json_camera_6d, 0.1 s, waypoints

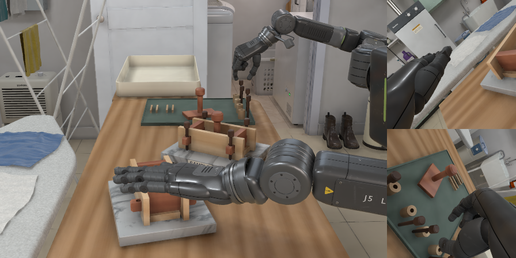R 168 -177 1571, -14 79 60, -95 6 -30, 18, tips 15 23 124, 15 70 126, 7 43 74, -10 40 66, -21 39 60. L -37 141 751, -45 76 48, 81 57 -14, 29, tips 55 -104 74, 26 -141 101, 4 -155 100, -17 -145 97, -40 -123 85. Base. Camera 506, 0 -94 -35
{"right": {"position": [0.168, -0.177, 1.571], "rotation": [0.271, 0.608, -0.746, -0.953, 0.060, -0.297], "gripper": 0.018, "thumb": [0.015, 0.023, 0.124], "index": [0.015, 0.070, 0.126], "middle": [0.007, 0.043, 0.074], "ring": [-0.010, 0.040, 0.066], "little": [-0.021, 0.039, 0.060]}, "left": {"position": [-0.037, 0.141, 0.751], "rotation": [0.376, -0.324, 0.868, 0.813, 0.566, -0.141], "gripper": 0.029, "thumb": [0.055, -0.104, 0.074], "index": [0.026, -0.141, 0.101], "middle": [0.004, -0.155, 0.100], "ring": [-0.017, -0.145, 0.097], "little": [-0.040, -0.123, 0.085]}, "base": [0.000, 0.000, 0.000]}

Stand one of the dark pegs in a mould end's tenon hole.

{"right": {"position": [0.168, -0.177, 1.571], "rotation": [0.275, 0.606, -0.747, -0.952, 0.061, -0.301], "gripper": 0.018, "thumb": [0.015, 0.024, 0.124], "index": [0.015, 0.069, 0.126], "middle": [0.006, 0.043, 0.075], "ring": [-0.010, 0.040, 0.066], "little": [-0.021, 0.039, 0.058]}, "left": {"position": [-0.037, 0.142, 0.750], "rotation": [0.376, -0.324, 0.868, 0.813, 0.565, -0.141], "gripper": 0.029, "thumb": [0.055, -0.104, 0.074], "index": [0.026, -0.143, 0.097], "middle": [0.004, -0.156, 0.100], "ring": [-0.017, -0.145, 0.097], "little": [-0.040, -0.122, 0.086]}, "base": [0.000, 0.000, 0.000]}
